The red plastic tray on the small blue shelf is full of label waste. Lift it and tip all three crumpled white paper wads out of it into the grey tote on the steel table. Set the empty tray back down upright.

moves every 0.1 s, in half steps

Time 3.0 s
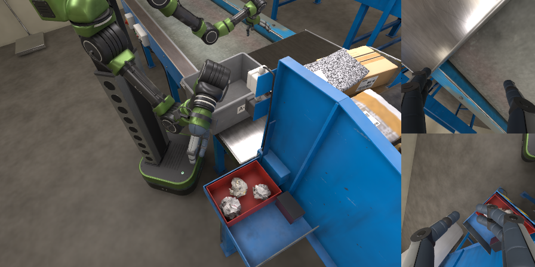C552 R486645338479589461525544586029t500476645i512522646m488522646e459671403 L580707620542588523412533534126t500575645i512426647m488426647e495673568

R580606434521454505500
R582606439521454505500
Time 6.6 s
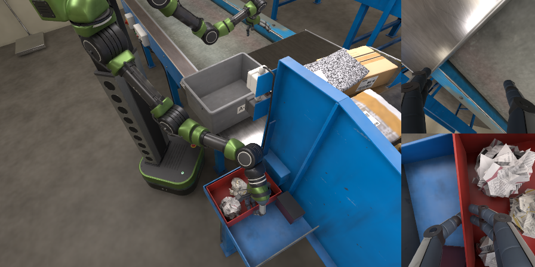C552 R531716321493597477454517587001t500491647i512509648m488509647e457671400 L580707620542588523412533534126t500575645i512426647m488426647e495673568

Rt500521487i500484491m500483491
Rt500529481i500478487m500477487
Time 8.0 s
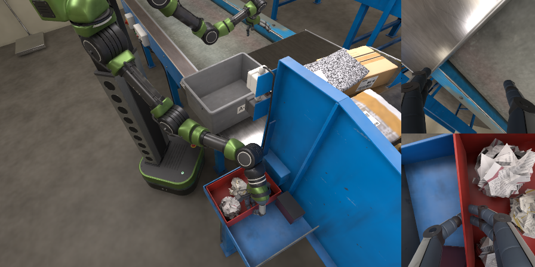C552 R531716321492597477454517587000t500493645i512507646m488508646e457671400 L580707620542588523412533534126t500575645i512426647m488426647e495673568

R498484501e502484499 L498484501e502484499
R498468501e502466499 L498466501e502466499
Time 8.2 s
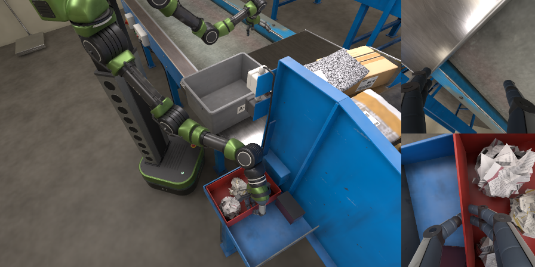C552 R531715321492597477454517587000t500493645i512507646m488508646e457671400 L580707620542588523412533534126t500575645i512426647m488426647e495673568

R498448501e504450499 L497448499e502450499
R496432500e504440499 L496432500e504440500
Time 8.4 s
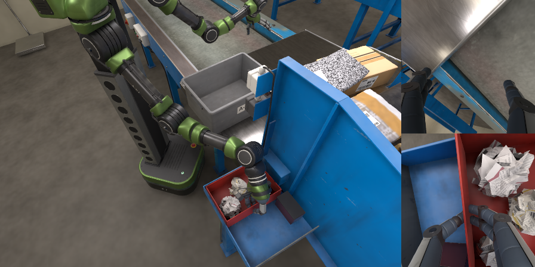C552 R531712321493597477454517587000t500494645i512507646m488508646e457668400 L580703620542588523412533534126t500575645i512426647m488426647e495670568

R496428500e504438499 L496430500e504438500
R496432500e504438499 L497432499e504438500
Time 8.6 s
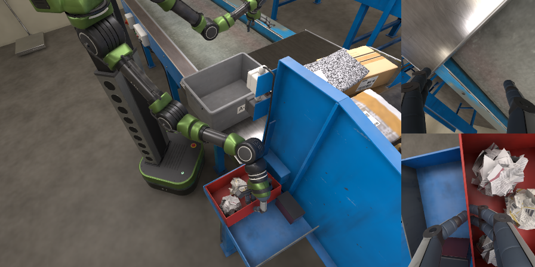C552 R531706321493597477454517587000t500494644i512508646m488508646e457663400 L580698620542588523412533534126t500575645i512426647m488426647e495665568

R497436499e504438499 L497436499e504438500
R498440501t500525485i500476487e504438499 L497440499e502440499
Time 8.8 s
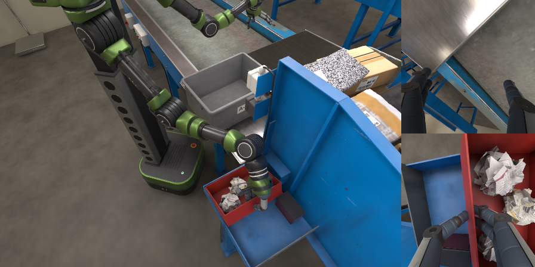C552 R531702321493597477454517587000t500495644i512508647m488508646e457659400 L580693620542588523412533534126t500575645i512426647m488426647e495661568

R498440501e504438499 L497442499e502440499
R498440501e504438499 L498442501e502440499
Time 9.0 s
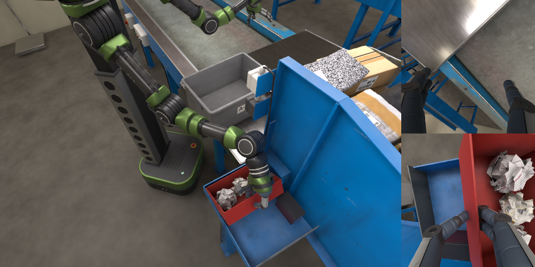C552 R531697321493597477454517587000t500495644i512509647m488508647e457655400 L580689620542588523412533534126t500575645i512426647m488426647e495656568

R497440499t500524485i500474485e504438499 L498442501e502440499
R497446499e504438499 L498448501e502442499
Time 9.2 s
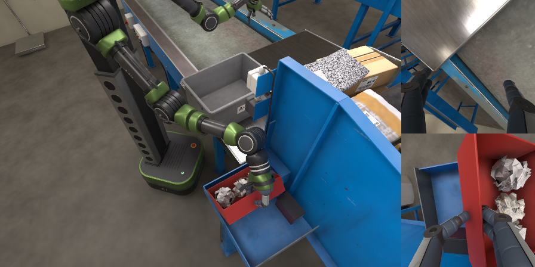C552 R531693321493597477454517587000t500496643i512510647m488508647e457650400 L580684620542588523412533534126t500575645i512426647m488426647e495652568

R497460499e504446499 L496460500e499450498
Rt500522487i500472484m500475486 L496478500
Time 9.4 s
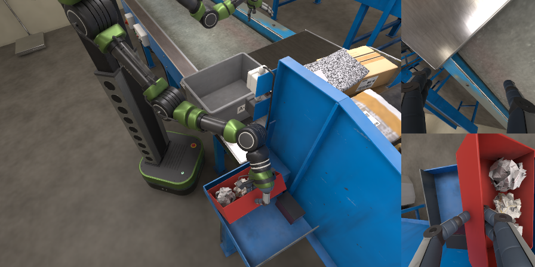C552 R531689321493597477454518587000t500496643i512510648m488509647e457646400 L580681620542588523412533534126t500575645i512426647m488426647e495648568

hold
hold
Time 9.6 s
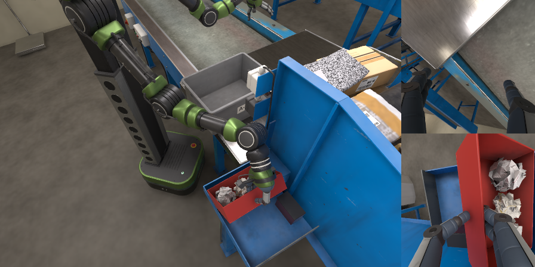C552 R531688321493597477454518587000t500496643i512510648m488508647e457644400 L580680620542588523412533534126t500575645i512426647m488426647e495646568

hold
R492466514501498502500
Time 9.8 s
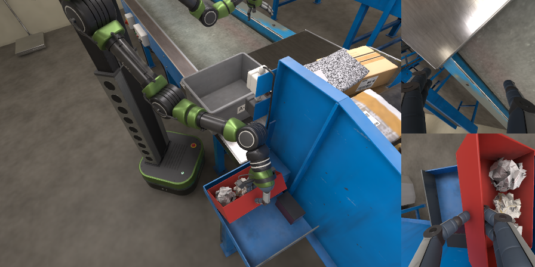C552 R531688321493597477454518587000t500496643i512510648m488508647e457644400 L580680620542588523412533534126t500575645i512426647m488426647e495646568

R486434526
R472402538503498503500
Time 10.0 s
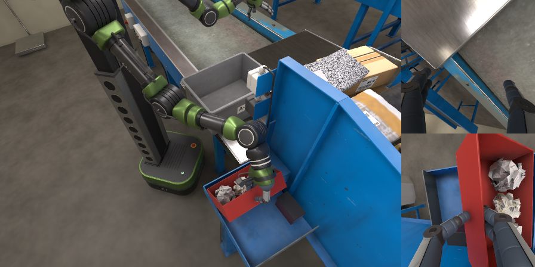C552 R531685322493597476454518587000t500496643i512510648m488508647e456645401 L580680620542588523412533534126t500575645i512426647m488426647e495646568

R454386543
R428386546507498502500
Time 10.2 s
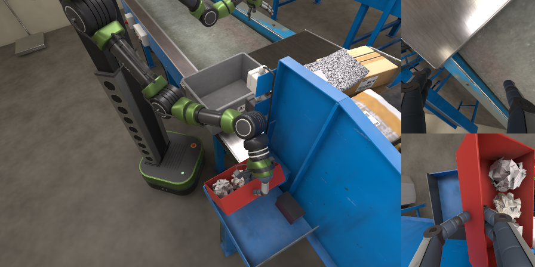C552 R528677326492597477454517587000t500496643i512510647m488509647e455646402 L580680620542588523412533534126t500575645i512426647m488426647e495646568

R405392548508496499500t500521488i500472483
R390402554510494498500
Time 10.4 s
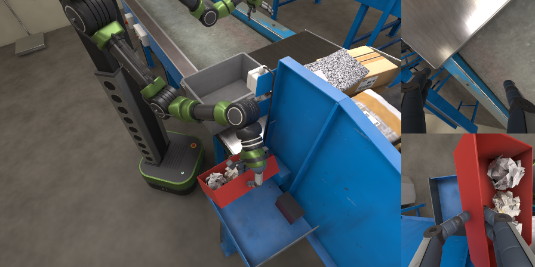C552 R522669329493597478453516587000t500496643i512510647m488509647e452649403 L580680620542588523412533534126t500575645i512426647m488426647e495646568

R385410564508492499500
R386418577507490502500
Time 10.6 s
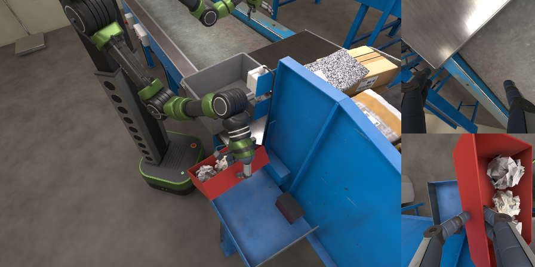C552 R514661334494598480451515586000t500496643i512509647m488509647e448652405 L580680620542588523412533534126t500575645i512426647m488426647e495646568

R390422588507490502500
R399428600504488500500
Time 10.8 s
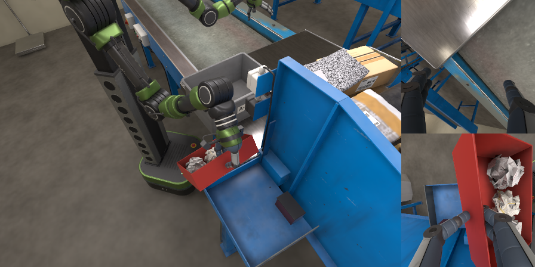C552 R506656341495598481449514585000t500496643i512509647m488509647e444655408 L580680620542588523412533534126t500575645i512426647m488426647e495646568

R404432609504488500500t500520489i500472483m500474485
R409440617503488501500
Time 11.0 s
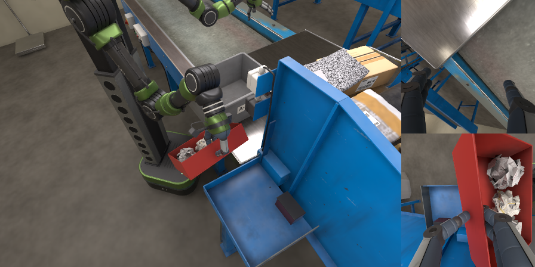C552 R499650349496598481446514583000t500496643i512509647m488509647e441658411 L580680620542588523412533534126t500575645i512426647m488426647e495646568

R417448625502488499500
R426458634502486499500
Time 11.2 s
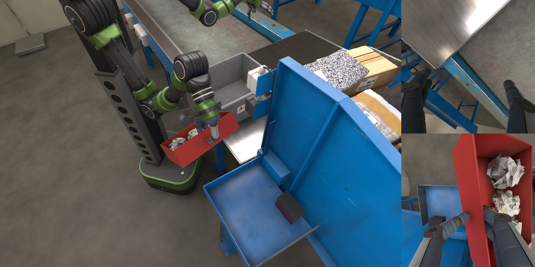C552 R493646358497598481444514582000t500496643i512509647m488509647e439660414 L580680620542588523412533534126t500575645i512426647m488426647e495646568

R441470639502486499500
R467480647503488497500
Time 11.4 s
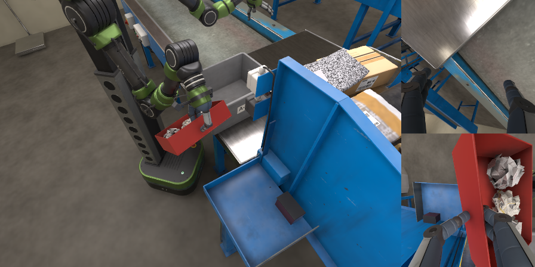C552 R488643369498598481441515579000t500496643i512509647m488509647e436662419 L580680620542588523412533534126t500575645i512426647m488426647e495646568

R494486650502490495500
R523486647502496489500
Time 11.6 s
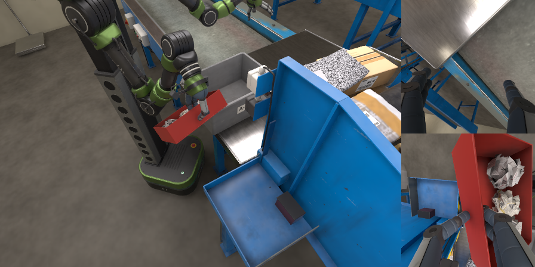C552 R487642380500598481439515577000t500496643i512509647m488509647e435663424 L580680620542588523412533534126t500575645i512426647m488426647e495646568

R547480643503500484500
R563472634502508478500t500519490i500471482m500473484
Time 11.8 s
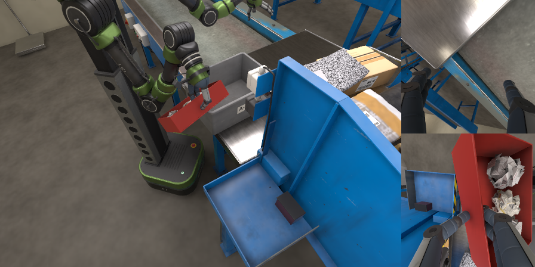C552 R490641391504598480439518577000t500496643i512509647m488509647e435664428 L580680620542588523412533534126t500575645i512426647m488426647e495646568

R574464628505512473500
R578456622507516467500
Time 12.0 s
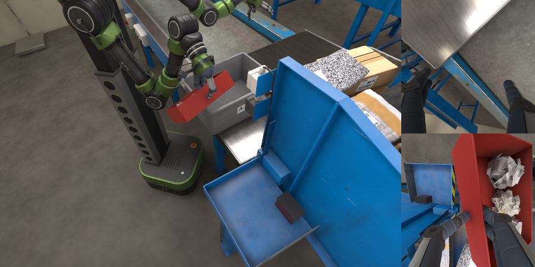C552 R496639401510598480442522579000t500496643i512509647m488509647e438663432 L580680620542588523412533534126t500575645i512426647m488426647e495646568

R582452617512520463500
R581454608515522460500
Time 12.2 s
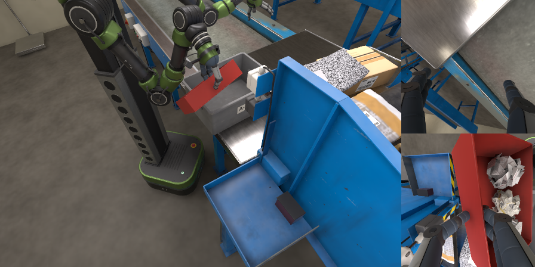C552 R503635410518597481448525582000t500495643i512509647m488509647e443661436 L580680620542588523412533534126t500575645i512426647m488426647e495646568

R580458598519524459500
R575468585522526457500
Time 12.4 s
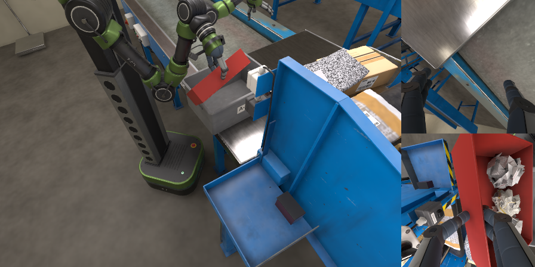C552 R510632418527595484456527586000t500495643i512509647m488509647e446660440 L580680620542588523412533534126t500575645i512426647m488426647e495646568

R568478573524526457500
R559492561524524457500
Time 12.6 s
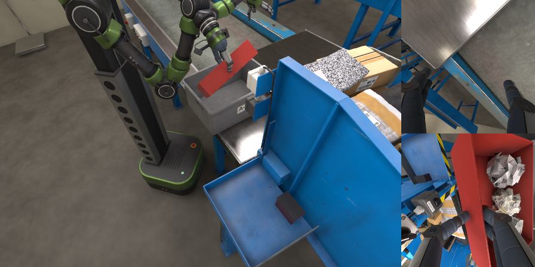C552 R517630425537592487466527590000t500495643i512509647m488509647e448659443 L580680620542588523412533534126t500575645i512426647m488426647e495646568

R552504553524522457500
R545512547524520455500
